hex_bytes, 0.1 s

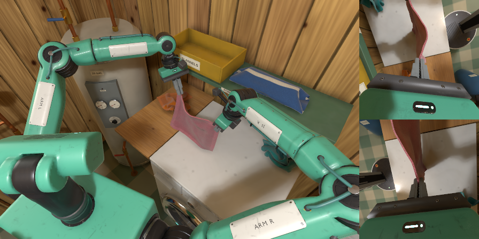R 136 650 523, -25 94 22, 65 0 76, 3. L -17 578 670, 22 95 -20, -90 13 -41, 2. Base. Camera 899, -2 75 66, 100 3 0

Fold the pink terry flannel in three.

7EB8307BA81978580AFFB7E87F1833818832757FE9800800800
